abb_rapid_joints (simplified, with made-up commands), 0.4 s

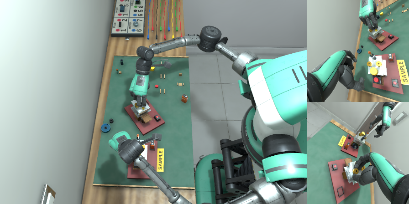R joints 100 53 -82 85 116 -73 -46, 551 -182 145, 0 0 -100, 22 97 0, 19, tips 15 30 124, 25 64 125, 6 64 125, -10 41 60, -22 40 55. L joints 88 29 -54 77 84 -81 -18, 605 76 183, 0 0 -100, -50 87 0, 38, tips 15 -10 114, 15 -83 115, 6 -43 74, -10 -41 66, -22 -39 60. Torso joints 219. Base. Camera 488 522 1157, 2 -57 -82, -100 -2 0
T_ROB_R: MoveAbsJ [100.5,52.9,-81.6,85.4,116.3,-73.3,-46.2], v10, fine, tool0;
T_ROB_R: g_MoveTo 19.0;
T_ROB_R: Set_thumb [14.9,29.7,124.3];
T_ROB_R: Set_index [24.6,63.7,125.2];
T_ROB_R: Set_middle [6.3,63.7,124.8];
T_ROB_R: Set_ring [-9.9,41.1,60.5];
T_ROB_R: Set_little [-22.1,39.8,54.7];
T_ROB_L: MoveAbsJ [87.9,29.4,-54.4,76.6,84.2,-81.1,-18.3], v10, fine, tool0;
T_ROB_L: g_MoveTo 37.8;
T_ROB_L: Set_thumb [15.3,-10.3,114.1];
T_ROB_L: Set_index [15.1,-82.9,114.9];
T_ROB_L: Set_middle [6.3,-43.4,74.2];
T_ROB_L: Set_ring [-9.8,-40.7,66.3];
T_ROB_L: Set_little [-21.5,-38.8,59.7];
Set_torso [218.8];
Set_base [0.0,0.0,0.0];

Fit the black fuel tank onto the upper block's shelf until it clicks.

T_ROB_R: MoveAbsJ [103.2,51.8,-80.5,83.8,117.1,-76.4,-44.9], v80, fine, tool0;
T_ROB_R: g_MoveTo 18.9;
T_ROB_R: Set_thumb [14.9,29.3,123.4];
T_ROB_R: Set_index [24.0,63.6,125.2];
T_ROB_R: Set_middle [6.3,63.5,124.8];
T_ROB_R: Set_ring [-9.9,41.0,62.9];
T_ROB_R: Set_little [-20.9,39.8,57.0];
T_ROB_L: MoveAbsJ [90.6,28.2,-53.6,74.6,84.8,-83.6,-18.1], v80, fine, tool0;
T_ROB_L: g_MoveTo 37.9;
T_ROB_L: Set_index [15.1,-82.5,115.0];
T_ROB_L: Set_middle [6.3,-43.6,73.6];
T_ROB_L: Set_ring [-9.8,-40.8,66.3];
T_ROB_L: Set_little [-21.3,-38.8,59.7];
Set_base [0.1,0.1,0.0];
